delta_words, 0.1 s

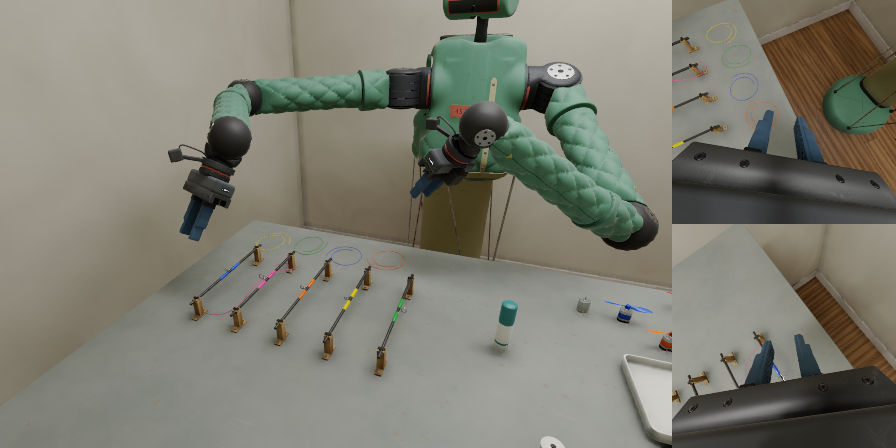R -306 355 698, -40 82 -41, -71 0 70, 30. L 191 329 827, -41 81 42, 84 16 52, 30. Camera 1304, -1 44 90, 100 2 0

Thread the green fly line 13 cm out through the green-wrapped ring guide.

R right 0 L left 32 down 11 away 5 tipnear 3 cw 8 tipright 3
